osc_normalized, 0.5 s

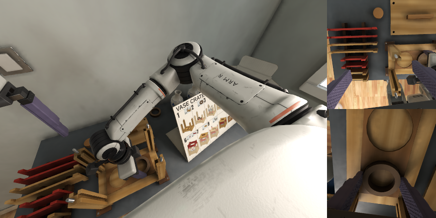R 319 -26 55, -3 -21 -98, 99 -12 0, 77. L 402 180 330, 0 0 -100, 0 -100 0, 128. Base. Head -30 47. Camera 139 -40 578, 59 -34 -73, -50 -87 0

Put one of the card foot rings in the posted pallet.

[0.000, 0.001, -0.004, -0.005, -0.005, 0.005, -0.44, 0.000, 0.000, 0.000, 0.000, 0.000, 0.000, -1.00, 0.000, 0.000, 0.000, 0.000, 0.000]
